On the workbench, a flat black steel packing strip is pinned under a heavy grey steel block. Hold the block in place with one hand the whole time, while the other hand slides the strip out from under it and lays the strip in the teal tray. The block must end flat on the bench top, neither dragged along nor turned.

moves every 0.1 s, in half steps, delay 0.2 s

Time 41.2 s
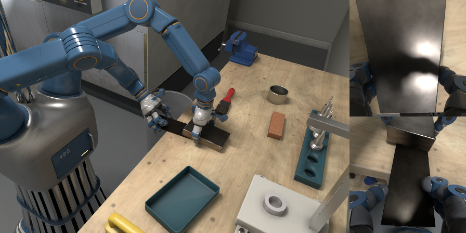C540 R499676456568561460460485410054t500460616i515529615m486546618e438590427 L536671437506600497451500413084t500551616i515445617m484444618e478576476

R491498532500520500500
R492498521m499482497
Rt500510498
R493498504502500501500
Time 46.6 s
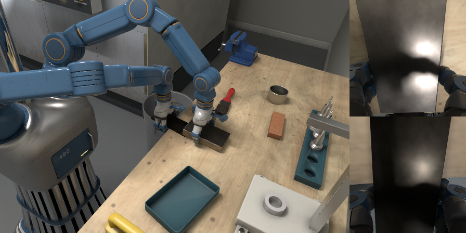C540 R504683457517598488441500419047t500459616i515531618m485526618e445604411 L536671437506600497451501413084t500551616i515445617m485444618e478576476

Rt500519494i500484494m500487494
Rt500518494m500488494
Ri500485494m500489495
Ri500486495
Rm500491497
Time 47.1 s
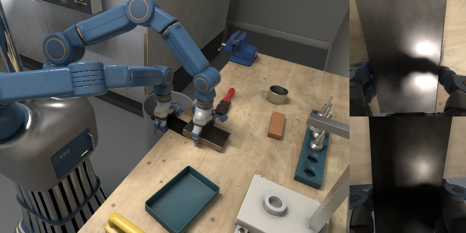C540 R504683457516598488441500419036t500465614i515526616m485522615e445604411 L536671437506600497451501413084t500551616i515445617m485444618e478576476

Rm500492498
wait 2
R497492503
R497490503
R497490503
hold
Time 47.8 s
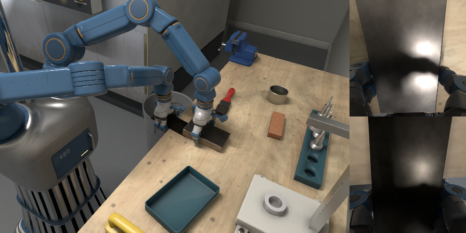C540 R504683457516598487441499419035t500465614i515525616m485521615e445605411 L536671437505600498451501413084t500551616i515445617m485444618e478576476

R497492503
hold
R495492504
R487492504501494498500
R478494505501490498500
R472492504501488498500 Lm502515499
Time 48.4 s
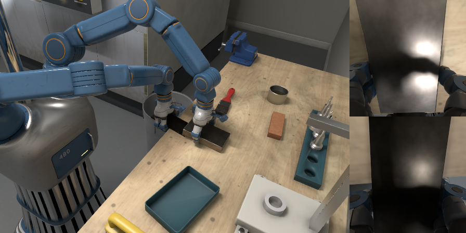C540 R504683457516598487441499419035t500465614i515525616m485520615e445604411 L536671437505600498451501413084t500551616i515445617m484444618e478576476

R470492505501488498500
R472494504501488498500
R473492500501488498500
R474486483t500512496i500487495m499492497 L499488498
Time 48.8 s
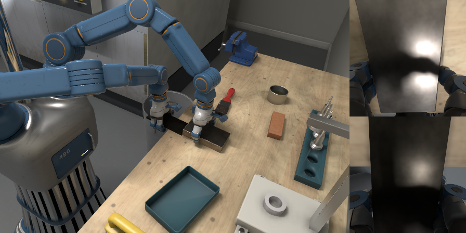C540 R498683458516598489449499414033t500467614i515524616m485520615e444602408 L536671438505600497451500413084t500551616i515445617m485444618e478576476

R475478466501496498500 L499492498
R472464448499494498500 L499496498
R467456433499488498500 L499500498
R466456423500480500500 L499502498
